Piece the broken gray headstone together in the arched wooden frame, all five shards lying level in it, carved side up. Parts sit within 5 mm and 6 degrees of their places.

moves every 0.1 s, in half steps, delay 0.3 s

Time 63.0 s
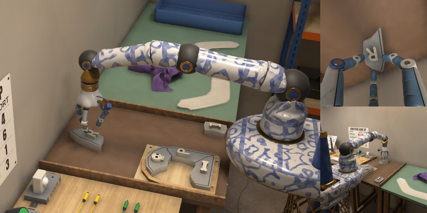C532 R458753616500600500406500465048t500468646i528516646m472516647e536676601

R501528502t500504500i496498500m504497500
R500518500t500504500i496497500m504497500
Rt500504500i496497500m505498500
Rt500504500i496497500m505498500
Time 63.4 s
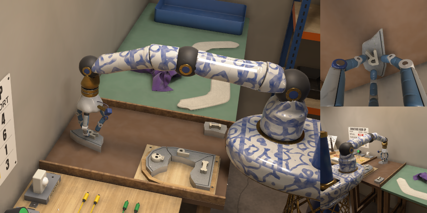C532 R458760616500600500407500465037t500473646i523514646m477513647e536680601

R500500500t500504500i496498500m505498500
Rt500504500i496498500m504497500
Rt500499500i499500500m504497500
Rt500501499i498499499m502499499
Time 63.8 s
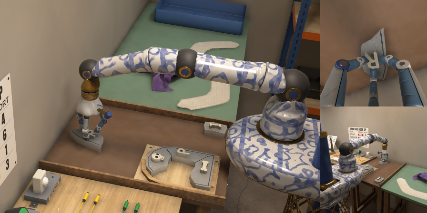C532 R458761616500600500407500465026t500478646i519510647m482511647e536680601

Rt500505498i494496497m506497497
Rt500509497i490494495m509495495
R502494499t500510496i489493494m510494494
R500486500
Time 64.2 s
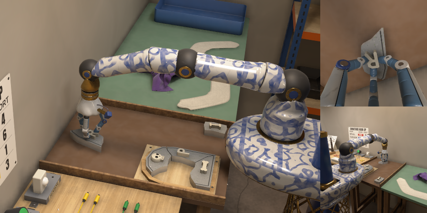C532 R458761616500600500407500465023t500479646i517510647m485509647e536680601

R500472500i490493495m509494495
R500458500
R500454500
R500460500
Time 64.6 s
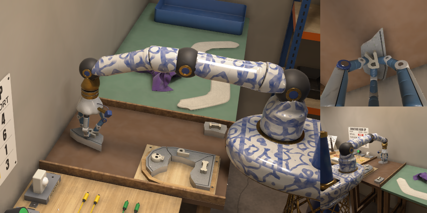C532 R458758616500600500407500465021t500480646i516510646m486509646e536678601

R500476500
hold
R500498500
hold
